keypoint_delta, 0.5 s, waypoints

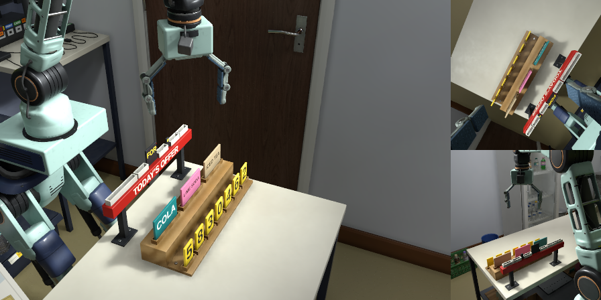R -73 466 875, 0 100 1, -94 0 -35, 138. Camera 783, 1 55 84, 100 -1 0

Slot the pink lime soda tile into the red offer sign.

R605577523507499408497501594
